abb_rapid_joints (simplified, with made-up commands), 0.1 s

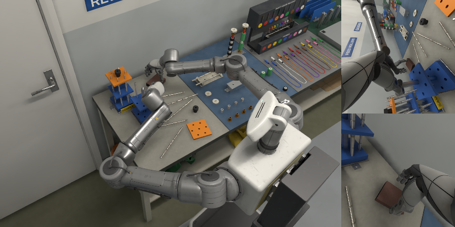R joints 80 35 -83 62 67 -47 44, 874 -149 58, 0 0 -100, 98 19 0, 80, tips 11 3 134, 25 99 135, 7 99 136, -11 100 131. L joints 64 45 -56 118 41 -58 -14, 695 30 200, 74 5 -67, -7 100 0, 8, tips 17 -33 122, 18 -69 124, 7 -47 80, -11 -43 71. Torso joints 639. Base. Camera -166 670 1362, 46 -42 -78, -67 -75 1
T_ROB_R: MoveAbsJ [79.8,35.3,-82.9,62.1,67.0,-46.7,43.6], v10, fine, tool0;
T_ROB_R: g_MoveTo 80.3;
T_ROB_R: Set_thumb [10.8,2.7,133.8];
T_ROB_R: Set_index [25.0,99.2,135.4];
T_ROB_R: Set_middle [6.8,99.1,135.6];
T_ROB_R: Set_ring [-11.5,99.9,130.9];
T_ROB_L: MoveAbsJ [63.7,45.4,-56.2,118.2,40.8,-57.5,-14.1], v10, fine, tool0;
T_ROB_L: g_MoveTo 8.2;
T_ROB_L: Set_thumb [16.8,-33.3,122.5];
T_ROB_L: Set_index [18.1,-68.6,124.0];
T_ROB_L: Set_middle [6.9,-46.7,80.3];
T_ROB_L: Set_ring [-10.9,-43.1,70.9];
Set_torso [639.0];
Set_base [0.0,0.0,0.0];

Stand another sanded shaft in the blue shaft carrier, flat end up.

T_ROB_R: g_MoveTo 80.7;
T_ROB_R: Set_thumb [11.1,1.9,134.2];
T_ROB_R: Set_index [25.1,99.6,135.6];
T_ROB_R: Set_middle [6.8,99.5,135.9];
T_ROB_R: Set_ring [-11.5,100.4,131.0];
T_ROB_L: MoveAbsJ [65.3,47.8,-56.8,117.5,55.4,-52.9,-22.0], v150, fine, tool0;
T_ROB_L: g_MoveTo 8.6;
T_ROB_L: Set_thumb [16.9,-33.4,122.5];
T_ROB_L: Set_index [18.1,-67.9,123.5];
T_ROB_L: Set_middle [6.9,-47.3,79.9];
T_ROB_L: Set_ring [-10.9,-43.6,70.7];
Set_base [-0.1,0.0,0.0];
